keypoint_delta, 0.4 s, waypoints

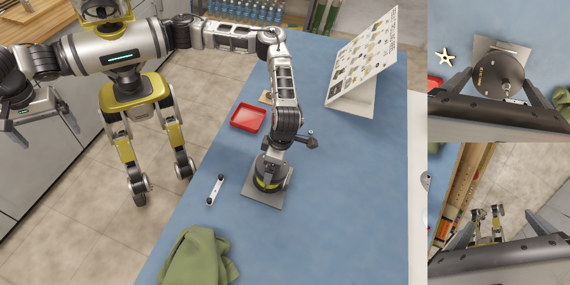R -408 484 397, 0 100 0, -93 0 -36, 110. L 168 688 433, 0 100 0, -40 0 -92, 110. Base. Camera 793, -2 79 61, 100 2 0

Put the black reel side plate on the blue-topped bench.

R500500500 L500502500505500513495500487 B500500500
